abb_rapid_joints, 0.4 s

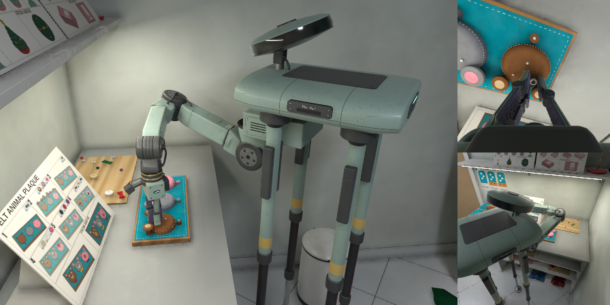R joints 0 108 -82 124 -70 87 68, 391 350 63, 0 0 -100, -83 56 0, 12. Torso joints 601. Base. Camera -307 1060 752, 47 -77 -43, -85 -52 1
MoveAbsJ [0.2,108.4,-81.5,123.6,-70.1,86.6,68.0], vmax, fine, tool0;
g_MoveTo 12.3;
Set_torso [601.4];
Set_base [0.0,0.0,0.0];

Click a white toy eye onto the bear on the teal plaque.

g_MoveTo 27.7;
Set_base [0.0,0.1,0.0];
